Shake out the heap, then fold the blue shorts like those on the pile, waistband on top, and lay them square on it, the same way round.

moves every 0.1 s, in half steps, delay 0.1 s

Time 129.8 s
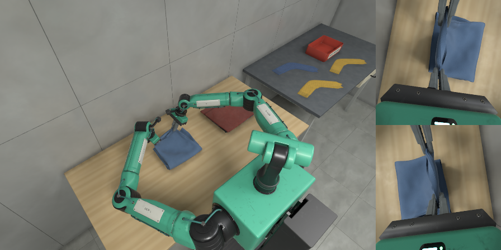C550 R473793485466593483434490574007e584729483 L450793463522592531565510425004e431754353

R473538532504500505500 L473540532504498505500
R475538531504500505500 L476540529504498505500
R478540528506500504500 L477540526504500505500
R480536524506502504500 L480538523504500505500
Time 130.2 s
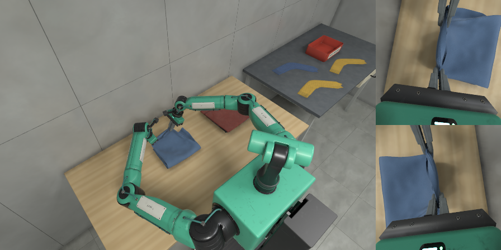C550 R467802492464592485434486574007e577734480 L443802471519592534566514426004e435756358

R481534522504502505500 L481536520504500505500
R485534520504500505500 L484534518
R486532517 L486532517503500503500
R488532517503500503500 L487532515503500503500
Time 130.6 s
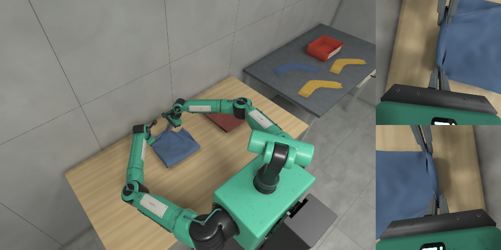C550 R463811497462591487434483573007e572739478 L439810476518592536565517426004e439758362

R489530514 L488530512503500503500
R492528512503502503500 L490528511503500503500
R493524510505502502500 L493524508
R496514506 L497514503502500504500
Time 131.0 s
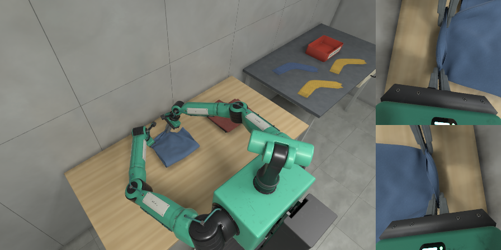C550 R460817500460591489435480573007e568744474 L437817479516591538565519426004e442760365

hold
L501500497
hold
hold
hold
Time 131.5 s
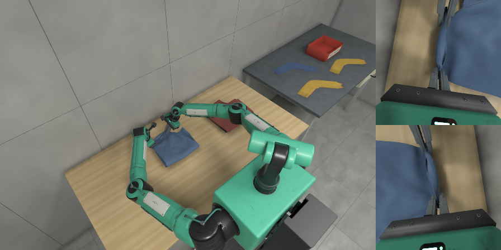C550 R459819500460591490435480573007e566745473 L436819479515591538564520426004e443761366

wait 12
R500498500 L500498500500500500510
R499496503501500502506 L498498501500498500508
R497496503 L497498503
R497496503501498502506 L497496503502500499506
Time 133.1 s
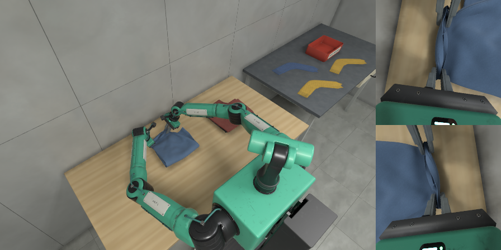C550 R459819501460591490435479573013e566745473 L436819480515591538565520427012e443760366

R498496501 L497494503
R499496503500500500506 L498496501500500500505
R497496503 L499496503
R497496503501500502500 L497496503
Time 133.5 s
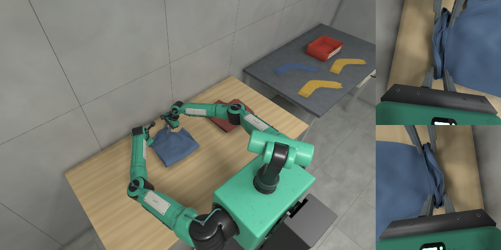C550 R458818502459591490435479573025e565745472 L435818481515591539565520427023e444760368

R493496508502500504500 L493496508503500501500
R489496514504500505500 L488496512506500504500
R486496513504500505500 L485498516507500506500
R487498515506500504500 L486498517507500506500
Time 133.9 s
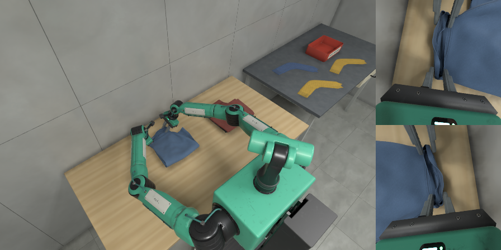C550 R456818505457590491435476572025e562746471 L433818483514590541565523427023e445759369

R488498517507500506500 L488496517504500505500
R486496517507500506500 L485496516504498505500
R486496517504502505500 L485496516507500506500
R488494512504500505500 L489496514506500504503
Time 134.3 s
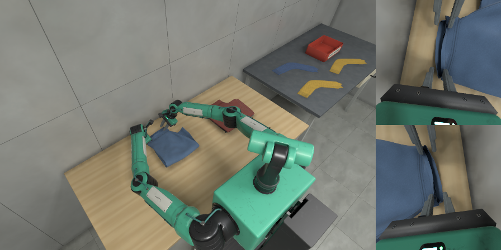C550 R452818509454589495436471571025e558747468 L429818488511589544564528429023e447758373

R494484507 L491484509503500503500
R499472503503500501504 L497472503
R502460499 L502460499
R503454497500500500503 L503456497500500500505
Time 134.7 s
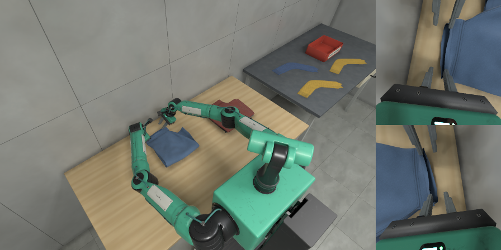C550 R450815511453588496437469571029e555746467 L428815490509588546563531429026e448756375

R505456496 L501456497498500501500
R505460497499502498503 L502460495497498499503
R510462493500502496500 L507462492496498500500
R516462486499502494503 L509464485494500501503
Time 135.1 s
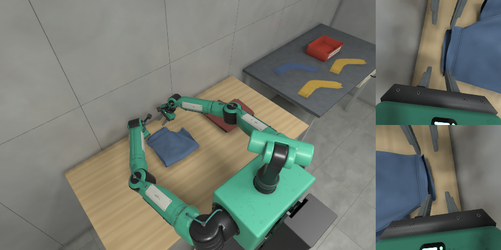C550 R451806511454589496437470571035e558741469 L428806489509589545564530429034e446752374

R523462483498502492500 L516466477494500501500
R532466479498502492503 L522466470491500500503
R540466473498502492500 L526468466491500500500
R547470467498502492503 L531470462493500499503
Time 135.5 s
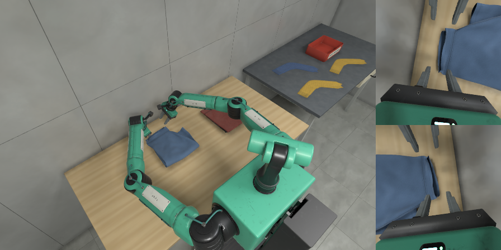C550 R456799508459591497436474573041e564735474 L431799485509591540564526427040e442750371

R552474465498502492500 L535474453493500499500
R557478461498500492503 L538478449493500499503
R560480459499500494500e551474520 L542482448493500499500e482508471
R560484459497502495500 L542486448493500499500e485510472
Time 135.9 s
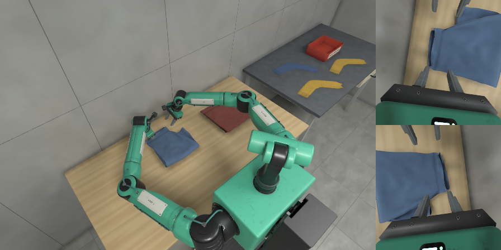C550 R467794500464593497436478573047e576729480 L439794475509593535564522426046e436749363

R559488460497502495500 L540490448493500499500
R555494461498500492504 L536494450494500501504
R547496467499500494500 L533496456496500500500
R538496473 L528498465496500500500
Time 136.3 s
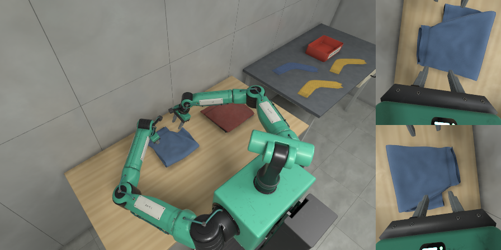C550 R479792492468595496436481574051e588724484 L447792465508595531564519426050e432750356

R523498483499500498500 L515498480
L507498492
hold
hold
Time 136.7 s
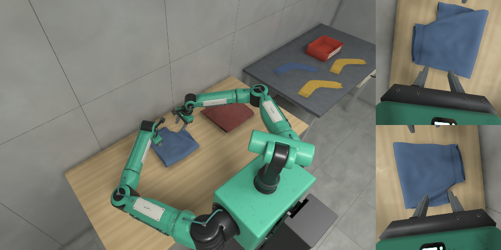C550 R483792489469595496436482574051e592723485 L450792461508595530564518425050e430751354

R509504491499500498500 L507502490
R519510484501502497503 L514508483498500501503
R526514479501502497500 L520514476
R530516475501502497500 L522516472496500502500
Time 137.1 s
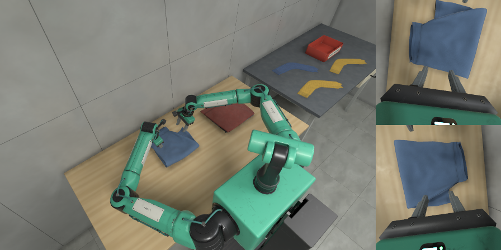C550 R486793488470595497436483575054e593723485 L451794459508595529564517425053e430751353

R536522472502502495500 L524520467496500502500
R538524472502502495504 L528524465496502502504
R539524469502502495500 L529526462495502503500
R540524466502504495500e514498502 L529524462495500503500
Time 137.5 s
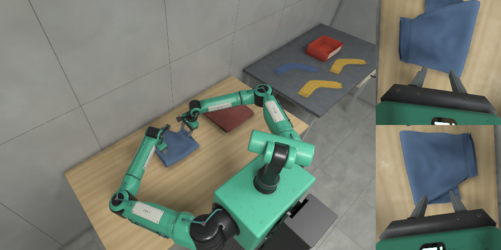C550 R493798482473596498437484576058e598724486 L457799452507596526563516424057e429754349

R540524468502504495500 L529522462496500502500
R539524469502502495504 L529524462496502502503
R536522472500502496500 L526522466495502503500
R533520476500502496500 L524518471
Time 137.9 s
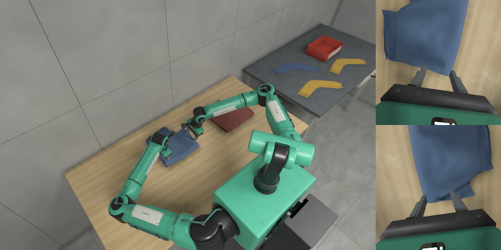C550 R501804475477597500438485577062e603724487 L463804444505597523563515423060e428757345

R528516478500502496500 L520514476496500502500
R520512482 L517512479
R512506488501500497500 L509506487
hold
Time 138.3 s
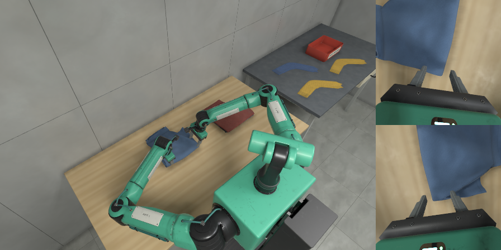C550 R507807471479598500438486578062e605725487 L467807440504598521562514423060e428759343

hold
hold
R501504497 L502504499
R501512497 L502510499
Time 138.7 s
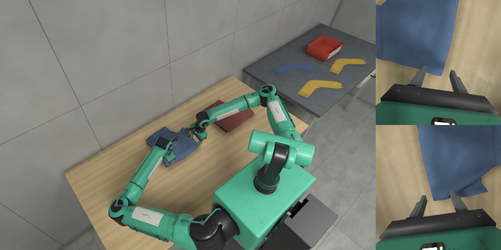C550 R507808471480598501438487578062e605725487 L467808440504598521562514423060e428759343

R501518497 L502518499
R501520497 L502522499
R502524495 L504524498500502500500
R501526493 L504524498
